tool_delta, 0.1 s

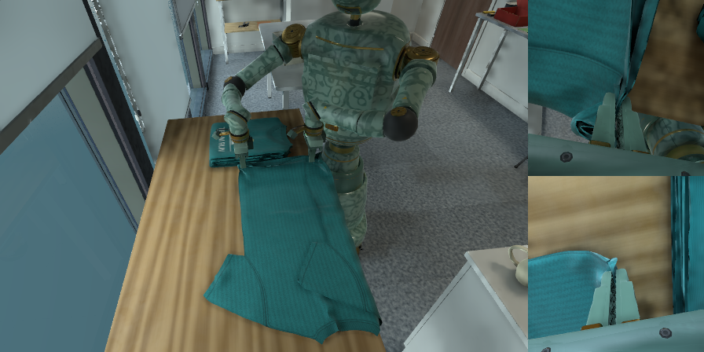R -112 735 873, 0 100 0, -11 0 99, 3. L 153 735 896, 1 100 0, -11 0 99, 5. Base. Camera 1617, -3 68 74, 100 4 0

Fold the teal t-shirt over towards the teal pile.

R501506512500500500501 L500506511500500500495 B500500500
